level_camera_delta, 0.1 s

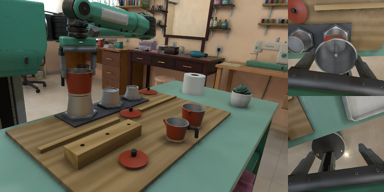R -521 70 497, 0 100 -1, -74 0 -67, 110. L -218 157 707, -1 100 0, -78 0 -63, 93. Base. Camera 337, 2 31 95, 100 -6 0

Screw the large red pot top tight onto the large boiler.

R500500500 L500501500500552500490 B500500500
